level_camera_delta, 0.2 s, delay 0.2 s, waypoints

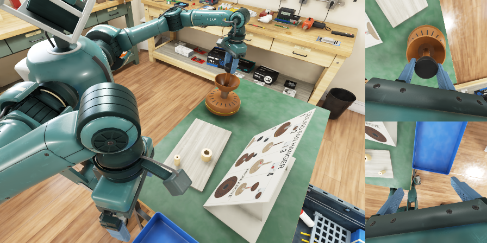R -76 365 159, 0 100 0, -20 0 -98, 110. L 223 472 816, 0 100 -1, -37 1 93, 47. Base. Camera 717, 2 71 70, 100 -2 0

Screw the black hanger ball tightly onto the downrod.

R499500500 L499500501500479500490 B500500500
